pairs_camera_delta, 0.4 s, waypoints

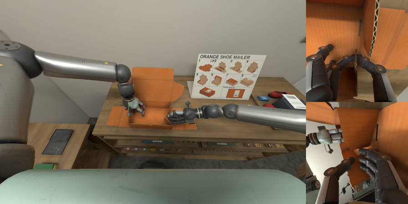R 103 92 616, -93 19 33, 37 58 72, 9, tips 0 -14 145, 23 13 146, 0 13 147, -23 13 147. L -128 61 675, 0 57 82, -100 -4 3, 0, tips 0 7 145, 23 -66 148, 0 -9 147, -23 -65 147. Base. Head 0 53. Camera 595, 0 -60 -80

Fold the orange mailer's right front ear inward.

R: position x=-37 y=+6 z=-3 rotation rx=+0.1 ry=+0.3 rz=+0.2 grip=+1 thumb thumb_x=+0 thumb_y=-1 thumb_z=+0 index index_x=+0 index_y=+1 index_z=+0 middle middle_x=+0 middle_y=+0 middle_z=+0 ring ring_x=+0 ring_y=+0 ring_z=+0 | L: position x=+0 y=+7 z=+9 rotation rx=+0.1 ry=-0.1 rz=+0.3 thumb thumb_x=+0 thumb_y=-4 thumb_z=-1 index index_x=+0 index_y=+7 index_z=+2 middle middle_x=+0 middle_y=+9 middle_z=-4 ring ring_x=+0 ring_y=+1 ring_z=+0
